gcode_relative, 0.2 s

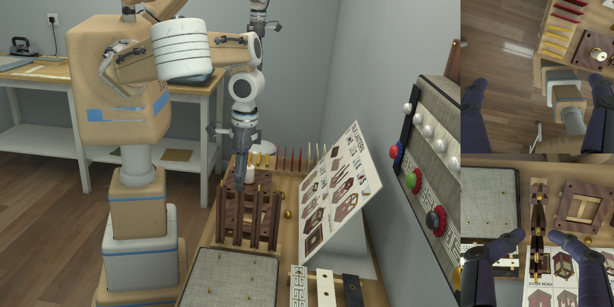R 285 -388 221, -1 0 -100, 32 95 0, 28, tips 0 -23 146, 0 22 146. L 434 187 380, 0 0 -100, 0 -100 0, 126, tips 0 75 146, 0 -74 147. Base. Camera 128 -1153 668, 15 89 -43, 99 -15 3

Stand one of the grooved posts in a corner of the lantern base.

T1 G91 G1 X-0.2 Y0.2 Z-21.5 A0.0 B0.0 C0.0 S19.8
T1 M100 (thumb) 0.0 3.6 -0.3
T1 M100 (index) 0.0 -3.8 -0.1
